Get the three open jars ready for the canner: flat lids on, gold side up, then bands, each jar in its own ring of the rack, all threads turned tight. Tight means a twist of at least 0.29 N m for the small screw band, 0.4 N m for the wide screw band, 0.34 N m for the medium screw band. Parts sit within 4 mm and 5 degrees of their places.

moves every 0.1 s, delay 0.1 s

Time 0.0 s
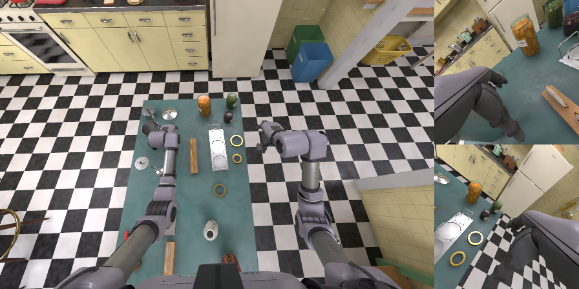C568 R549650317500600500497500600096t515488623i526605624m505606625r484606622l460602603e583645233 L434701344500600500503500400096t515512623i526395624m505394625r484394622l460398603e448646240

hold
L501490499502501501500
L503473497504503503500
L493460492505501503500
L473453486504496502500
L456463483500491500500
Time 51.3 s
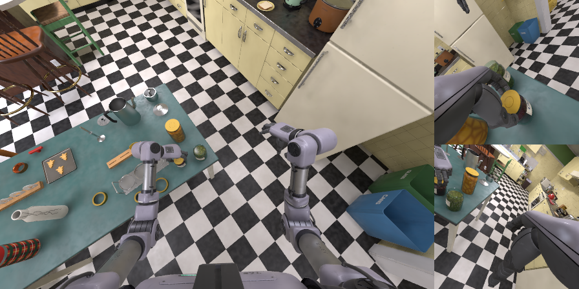C569 R559654310500600500448500585096t515488623i526605624m505606625r484606622l460602603e571652226 L444701304499600500403499474052t515486624i524419625m505419625r489460564l473463558e433653222

L500500500500501500500t501495500m500503500r500500497l500500498
Lr500500497l500500498
hold
Lr500499498l500499498
L500498500501499500500
L500496500501498499500
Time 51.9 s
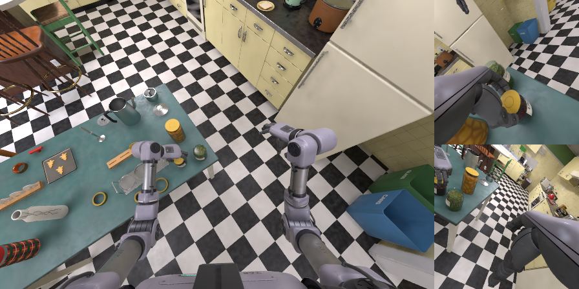C569 R559654310500600500448500585096t515488623i526605624m505606625r484606622l460602603e570652226 L444701304499600500403499475051t515486624i524420626m505420625r488459560l473462554e433653222

L499497499
hold
hold
Lt500495499i500504499m500504499l500499499
hold
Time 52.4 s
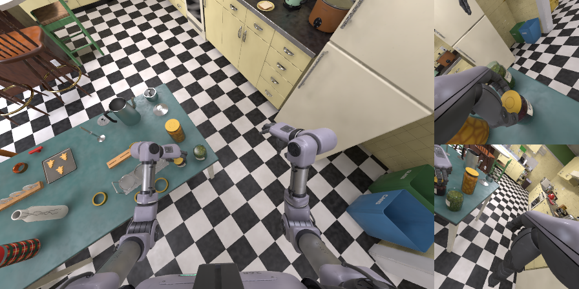C569 R559654310500600500448500585096t515488623i526605624m505606625r484606622l460602603e571652226 L444700304500600501404500474049t515484624i523421626m505421625r488459559l473462554e432653221

L500500500t500495500
L501501502i500503500m500503500
L501501503t500497500m500503500
L500502503t500496499i500503500m500503500
L500502503
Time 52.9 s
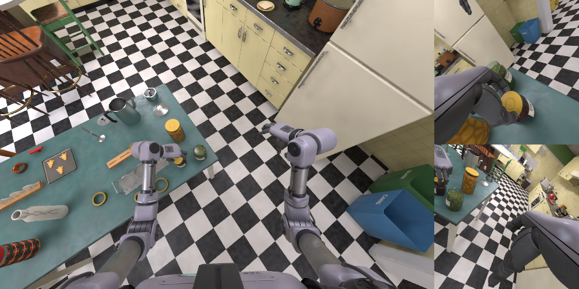C569 R559654310500600500448500585096t515488623i526605624m505606625r484606622l460602603e571652226 L445699304500600501404500474043t515482624i523424625m505424625r488459559l472461553e433653222

L500502502t500497500i500502500m500501500l500500501
Lt499498500r500500501
Li500501500l500501502
Lt500498500r500500502
L500500500l500501502
Lr500500502
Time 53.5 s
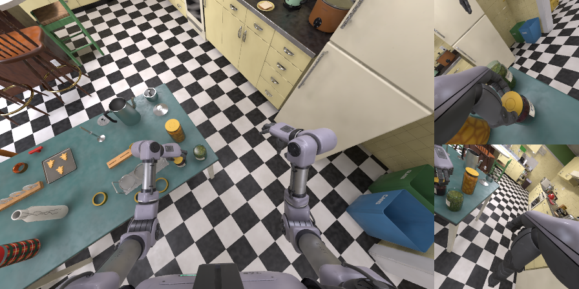C569 R559654310500600500448500585096t515488623i526605624m505606625r484606622l460602603e571652226 L445700305500600501404500474043t516482624i523424625m505424625r488459560l473462555e433653223

hold
hold
L500500500
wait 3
L500501500t500499500
L500502500
L500502500500501500500t500501500i500499500m500499500
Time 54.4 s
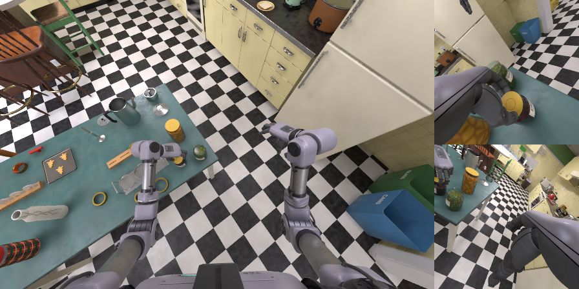C569 R559654310500600500448500585096t515488623i526605624m505606625r484606622l460602603e571652226 L445699305500600501404500474043t516482624i523424625m505424625r489459562l473462556e433653223

L500502500
Lt500502500i500499500m500499500
L500500500i500498500m500498500
L499493499t500505500i500497500m500497500
L499485500t500509500i501494500m500494500r500500501l500500501
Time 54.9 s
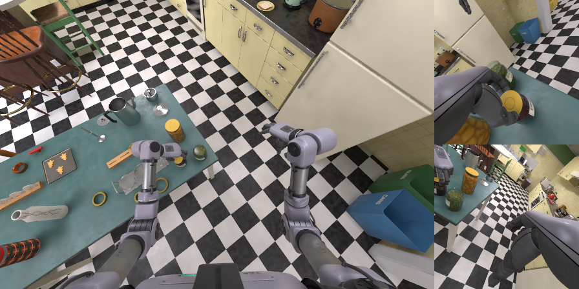C569 R559654310500600500448500585096t515488623i526605624m505606625r484606622l460602603e571652226 L445700305500600500403500474045t516483624i523422625m505423625r489459562l473462556e433653223

L500487500t499509500i501493500m500492500r500501502l500500502
Lr500501503l500500502
Ll500500502
L500500500
L498499501500498500500t500496500i500502500m500502500r500500501
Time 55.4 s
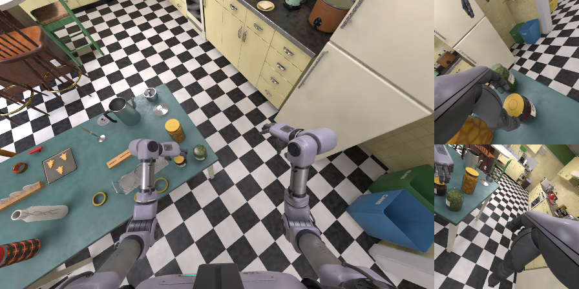C569 R559654310500600500448500585096t515488623i526605624m505606625r484606622l460602603e571652226 L445695305500600501403500474064t515493624i524414625m505414625r489460565l473462558e432652223

L488495505500489500500t500492500i499506500m500505500
L476490509501479501500t500489500i499509500m500509500
L461488514501469502500t500489500i499510500m500510500
L453489517501463502500t500489500i499511500m500511500
L450491519502461501500t500491500i499511500m500511500
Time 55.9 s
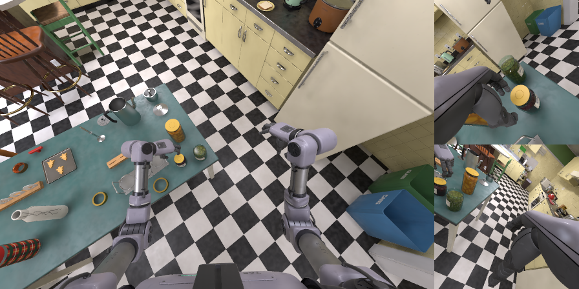C569 R559654310500600500448500585096t515488623i526605624m505606625r484606622l460602603e571652226 L435692309499600501414499449044t515482624i523423625m505422625r489460566l473462559e425652220

L448493519503460501500t500491500i499511500m500511500
L448497518503460501500t500492500i500505500m500505500
L450501518503460501500t500497500i500505500m500505500
L449504518503459501500t500497500
L448506517503460501500t500498499r500500499
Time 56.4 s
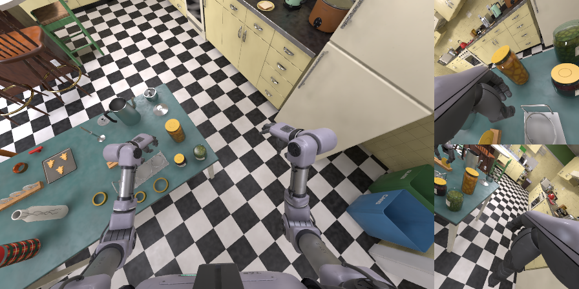C569 R559654310500600500448500585096t515488623i526605624m505606625r484606622l460602603e571652226 L406690320496600503475502403018t515470624i522437625m505437625r489460566l473462559e414649217

L447508516503460500500t500501500r500501500
L446511516504460500500t500501500r500501500
L447514515503462499500t500496499i500503499m500502499r500500499l500500499
L452516512503465499500t500500501i500499500m500501500r500499500l500501500
L463515509502473500500t500499500i500501500
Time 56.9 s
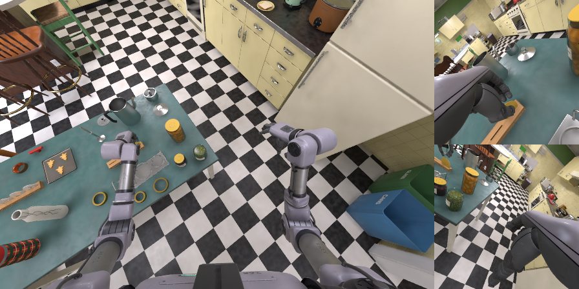C569 R559654310500600500448500585096t515488623i526605624m505606625r484606622l460602603e571652226 L382694327496600505537505407015t515468624i522439625m505438625r489461566l473462559e413647224

L476513505501481500500t500497499i500502499m500502499r500500499l500500499
L489508502t500499500i500499500m500499500r500500501l500500501
L497503500500497501500t500501501r500500501l500500501
Lt500502501i500498501m500499501r500500501
hold
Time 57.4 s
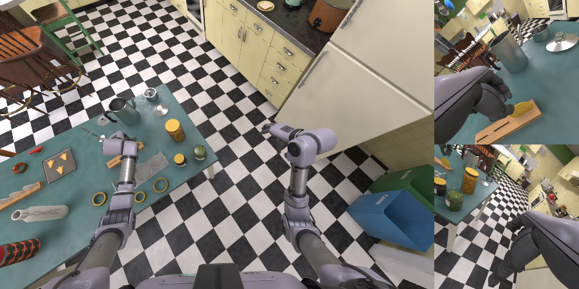C569 R559654310500600500448500585096t515488623i526605624m505606625r484606622l460602603e570652226 L370699330496600505562507422013t515467624i522439625m505439625r489460566l473463559e414645231

L501502501500500500500
L501511501
L501520501
L501522501
L500517501
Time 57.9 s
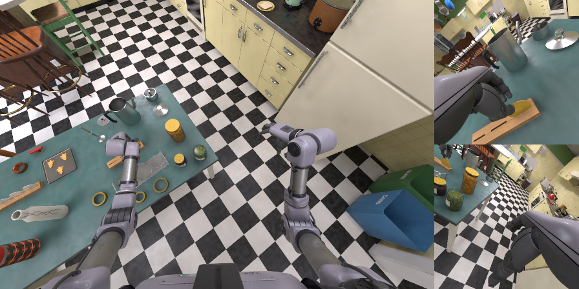C569 R559654310500600500448500585096t515488623i526605624m505606625r484606622l460602603e571652226 L371703330496600505562507422014t515468624i522439625m505439625r489460566l473463560e415645232

L500509500
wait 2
L500500500
Lt500498500i500502500m500502500
Lt500494500i499505500m500505500
Li499506500m500505500
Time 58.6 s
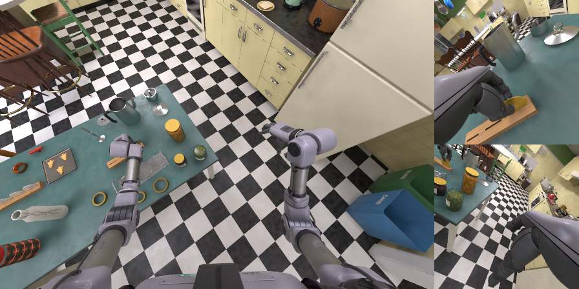C569 R559654310500600500448500585096t515488623i526605624m505606625r484606622l460602603e571652226 L371708330496600505562507422013t515467624i522439626m505439625r489460566l473463560e416645234

Lt500495500i499506500m500505500
L500500500500501500500t500495500i499506500m500505500
Lt500495500m500505500
L500499500t501496499i500503499m500501499r500500499
L500493500t501491496i500504497m500502497r500500497l500500498
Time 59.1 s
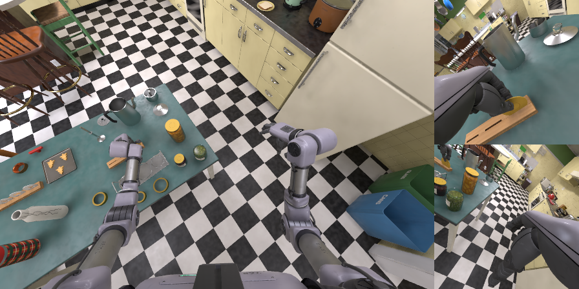C569 R559654310500600500448500585096t515488623i526605624m505606625r484606622l460602603e571652226 L371707330496600506561507421001t515462625i521446626m505446626r489460566l473463560e416645233

L499486499500499500500t502487495i500506497m500504497
L499479500t501489495r500500497l500500497
L499476500t501489496i499507498m500506498r500500497
L500478500r500500497l500500498
L500483500m500505498r500500497l500500498
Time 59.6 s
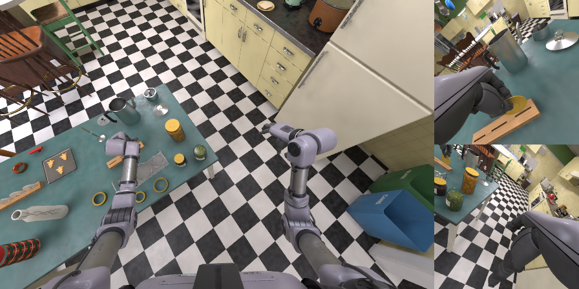C569 R559654310500600500448500585096t515488623i526605624m505606625r484606622l460602603e571652226 L371700330496600506562507422000t515460624i521446626m505446625r489460562l473463557e414645231

L501491500
Lr500499497l500500498
hold
Lr500499498l500499498
B500499501
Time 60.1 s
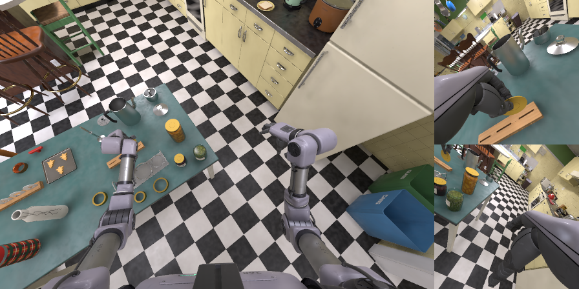C569 R559654310500600500448500585096t515488623i526605624m505606625r484606622l460602603e571652226 L371695330496600506562507422000t515461624i521447626m505447625r488459557l473463554e413645231

Lr500499499l500499498 B497491505
B493478511
B490467516
Lr500499499l500499499 B490467516
B493477512
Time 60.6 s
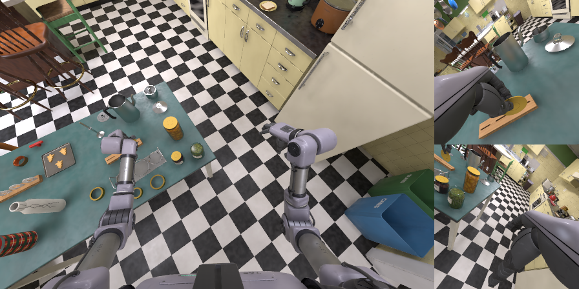C568 R560650312500600500447500585096t515488623i526605624m505606625r484606622l460602603e570649227 L371692329496600505563507422000t515461624i521447626m505447625r488458556l473461551e412642232

hold
hold
hold
hold
hold
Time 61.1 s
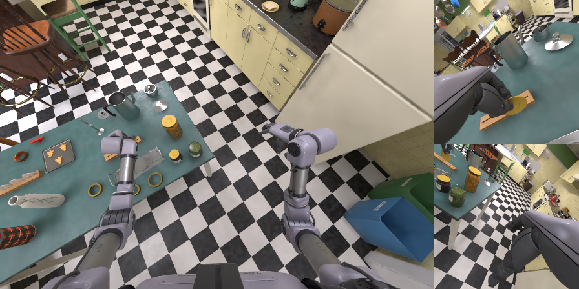C568 R562649314500600500447500585096t515488623i526605624m505606625r484606622l460602603e574647229 L373690331496600506563507423000t515461624i521447626m505447625r488457555l472461551e417640232

hold
L515495500497500498500
L532490499494500495500
L550484500490501492500
L559480499486501490500
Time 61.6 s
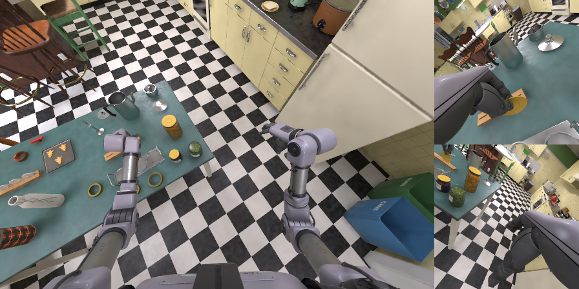C568 R562649314500600500447500585096t515488623i526605624m505606625r484606622l460602603e574647229 L382688330500600500563500423000t515461624i521447626m505447625r488457555l472461551e419641232

L564477499484501488500
L565477498482501486500
L565478497482501486500
L567480497481501486500
L567485497482501486500
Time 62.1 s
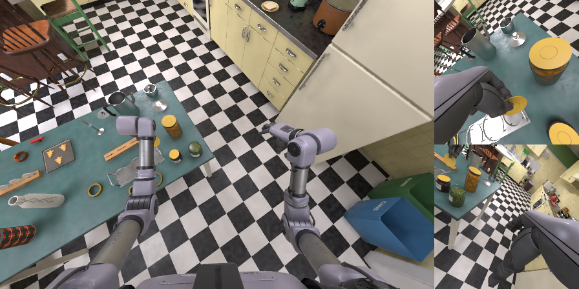C568 R562649314500600500447500585096t515488623i526605624m505606625r484606622l460602603e574647229 L416676328522594472558465427000t515461624i521447626m505447625r488457555l472461551e436640245

L569488497482501486500
L568494497484501488500
L569499497485501489500
L564505497487501490500
L556508497490501492500
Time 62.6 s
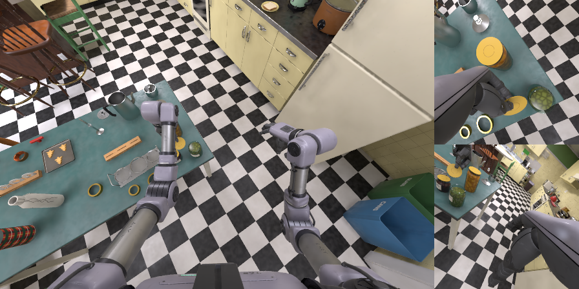C568 R562649314500600500447500585096t515488623i526605624m505606625r484606622l460602603e574647229 L452672326540575447546434441000t515461624i521447626m505447625r488457555l472461551e454633256

L542509497493501494500
L527508498496500496500
L513506500
L504503500499500500500
L500500500
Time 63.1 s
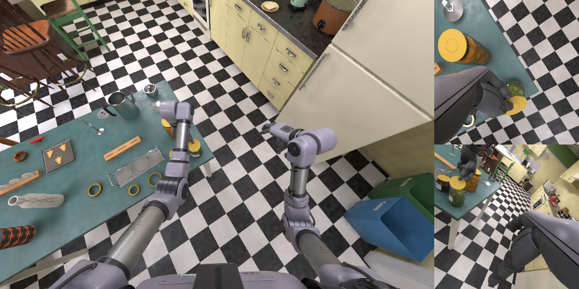C568 R562649314500600500447500585096t515488623i526605624m505606625r484606622l460602603e574647229 L468676325545567441540426447000t515461624i521447626m505447625r488457555l472461551e464629259

L499499500500500500500
L499501501
L499508502501500499500
L498513504501500498500
L497515504
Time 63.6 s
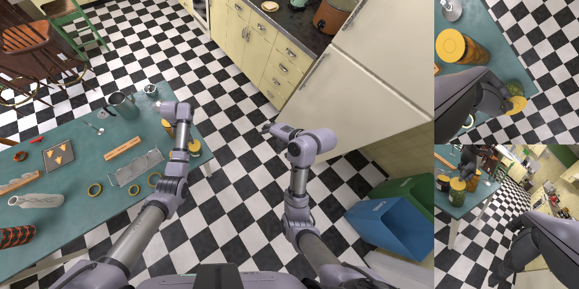C568 R562649314500600500447500585096t515488623i526605624m505606625r484606622l460602603e574647229 L468678325545567441539425446000t515461624i521447626m505447625r488457555l472461551e463629260

L496512505
L497509505
L497508504
hold
hold
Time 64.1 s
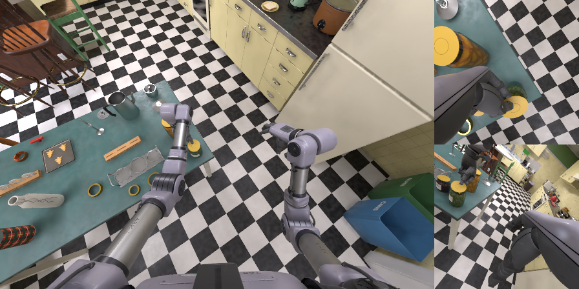C568 R562649314500600500447500585096t515488623i526605624m505606625r484606622l460602603e574647229 L466683328546566441539425446000t515461624i521446626m505446625r488457555l472461551e461628262

Lt502489497i499508497l500499500
hold
L500501500t502492497i500506497m500503498
Lt500497499i500502499m500501499
L500500500500501500500t500501500i500499500m500500499l500501500
Lm500499500
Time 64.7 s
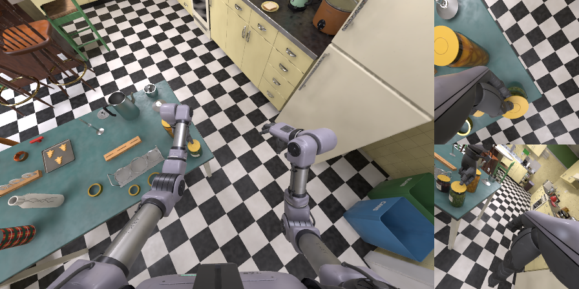C568 R562649314500600500447500585096t515488623i526605624m505606625r484606622l460602603e574647229 L466683328546566441539425446000t515461624i521446626m505446625r488457555l472460551e461628262

Lt500501500i500499500
Lt500501500m500499500
L500500501501500499500t500503500i500497500m500497500
L498501503500500500500t500507500i501493500m500494500r500501503l500501502
L496501505t500505500i501494500m500495500r500503506l500501504
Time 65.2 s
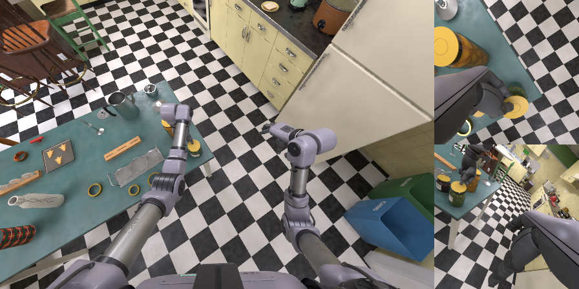C568 R562649314500600500447500585096t515488623i526605624m505606625r484606622l460602603e574647229 L466683328546566441538425446005t515463624i521444626m505443625r488457555l472461551e461628262

L495500508i500497500r500503507l500501506
L495499508r500501506l500501505
L495495507r500500504l500501504
L496491506r500500503
L498493503l500500502
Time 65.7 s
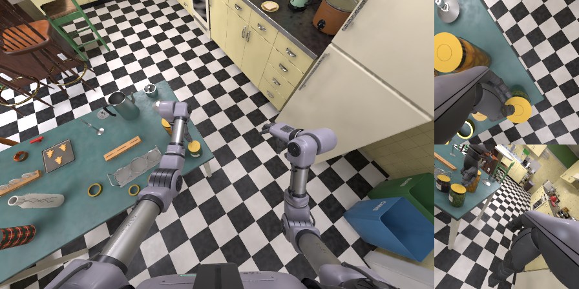C568 R562649314500600500447500585096t515488623i526605624m505606625r484606622l460602603e574647229 L464683331545566440538425446015t515468624i522438626m505438625r489460564l473462558e459624266

L499497501
hold
hold
L487498492502500502500t500501500i500499500m500499500
L472495481505500505500t500505500i500495500m500495500
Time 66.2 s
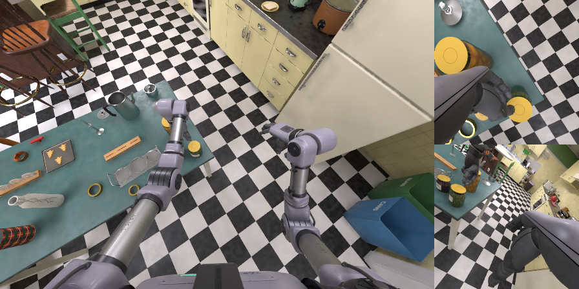C568 R562649314500600500447500585096t515488623i526605624m505606625r484606622l460602603e574647229 L463681332545566440538425446015t515468624i522438626m505438625r489460566l473462560e458624266

L456494469508499507500t500508500i501492500m500492500
L446493464509498508500t500510500i501490500m500490500
L440493463510498509500t500511500i501490500m500489500
L437493464510499509500t500511500i501489500m500489500
L437495466509499508500t500511500i501489500m500489500
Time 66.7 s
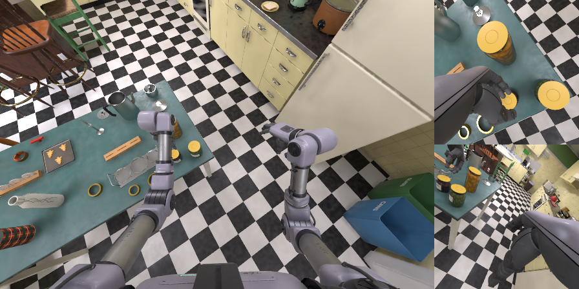C568 R562649314500600500447500585096t515488623i526605624m505606625r484606622l460602603e574647229 L440678318537579452548439437037t515479624i523427626m505427625r489460566l473462560e449640247

L435496469509499509500t500511500i501489500m500490500
L434499471509498509500t500511500i501490500m500490500
L435502474509498508500t500511500i501490500m500489500
L433505474509499508500t500511500i501490500m500489500
L435507476509499508500t500508500i501492500m500492500
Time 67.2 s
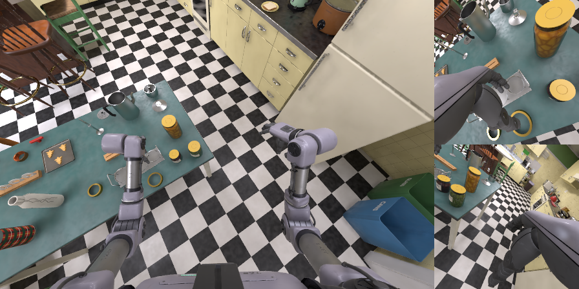C568 R562649314500600500447500585096t515488623i526605624m505606625r484606622l460602603e574647229 L406677302525591468558459430072t515496625i524410626m505410626r489460566l473462560e421645223

L435511476509499507500
L435514476509499507500
L434517475508498507500
L436520474508498506500
L438522473508499506500
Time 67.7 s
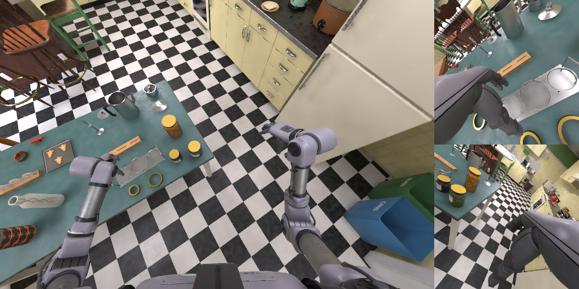C568 R562649314500600500447500585096t515488623i526605624m505606625r484606622l460602603e574647229 L372684290513598482564478426088t514504625i525402626m505402626r489460566l473462560e390629198

L439524471508499506500
L440527469507499506500
L443528468506499505500
L447529467506499504500
L455526470505499504500
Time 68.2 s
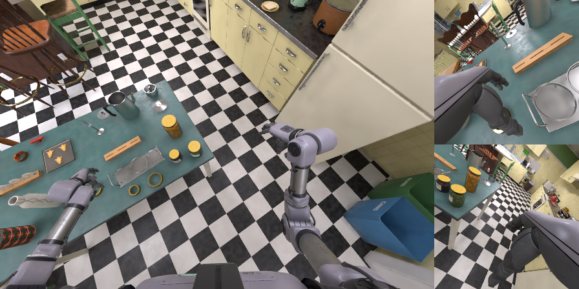C568 R562649314500600500447500585096t515488623i526605624m505606625r484606622l460602603e574647229 L340696275504600494566493425088t514504625i525402626m505402626r489460566l473462560e379615188

L468522476503499503500
L480516484502499502500
L490509492
hold
L500501500500500501500
